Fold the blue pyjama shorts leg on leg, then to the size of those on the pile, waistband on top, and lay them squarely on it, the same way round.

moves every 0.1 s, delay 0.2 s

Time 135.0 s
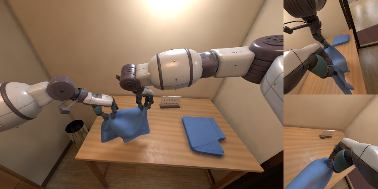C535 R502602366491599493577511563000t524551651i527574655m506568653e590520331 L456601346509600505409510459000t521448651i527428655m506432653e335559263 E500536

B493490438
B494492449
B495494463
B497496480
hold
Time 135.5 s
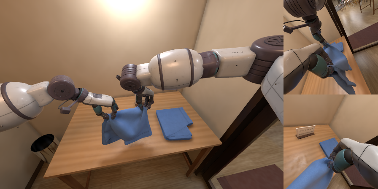C535 R501602366491599493576512563000t523551651i527574655m506568653e591521330 L455601346508600504409509459000t521448651i527428655m506432653e335559265 E500535

hold
hold
hold
hold
hold
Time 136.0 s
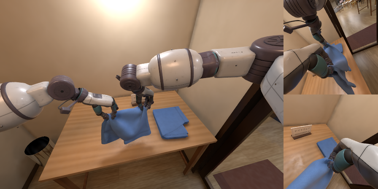C535 R502602366491599493576511564000t523551651i527574655m506568653e594520328 L455601346509600505409510459000t521448651i527428655m506432653e337559267 E500535

hold
hold
hold
hold
hold
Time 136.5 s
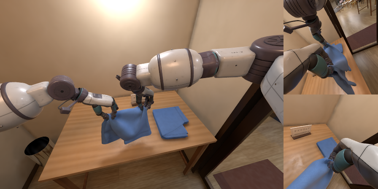C535 R502602366491599493576511564000t523551651i527574655m506568653e594520328 L455601346508600505409510459000t521448651i527428655m506432653e337559267 E500535

hold
hold
hold
hold
hold
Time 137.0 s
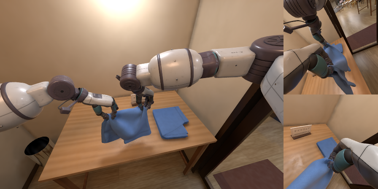C535 R502602366491599493576511564000t523551651i527574655m506568653e594520328 L455601346508600505409510459000t521448651i527428655m506432653e337559267 E500535

hold
hold
hold
hold
hold
